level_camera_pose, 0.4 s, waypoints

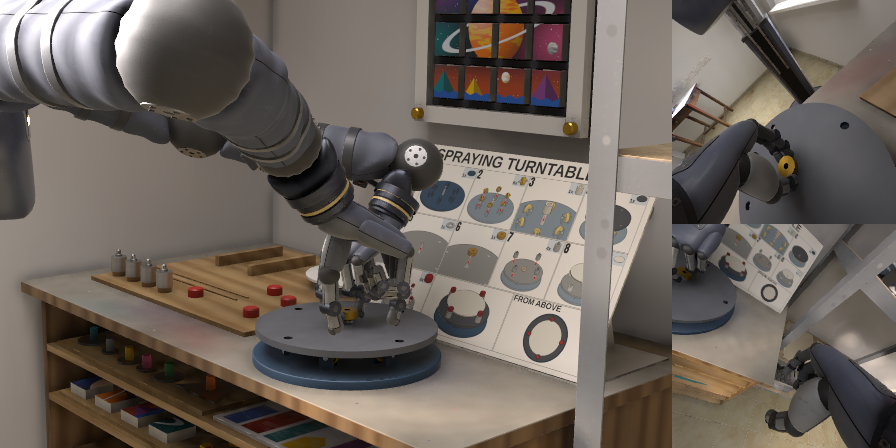R 35 309 1114, 0 100 0, 87 0 49, 36, tips 15 12 124, 15 81 125, 6 44 74, -10 40 66, -21 39 59. L 19 390 1444, 0 100 -1, 82 1 57, 22, tips 15 -27 124, 25 -63 125, 6 -65 125, -10 -43 56, -22 -42 51. Base. Camera 461, 0 18 98, 100 -1 0
R509577528500600500587500549036t500500500i500500500m500500500r500500500l500500500 L505598611500600499582501557022t500500500i500500500m500500500r500500500l500500500 B500500500

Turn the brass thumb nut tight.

R509577528500600500587501549036t499500500m500499500 L505598611500600500579500561007t500496499i499502499m500501500
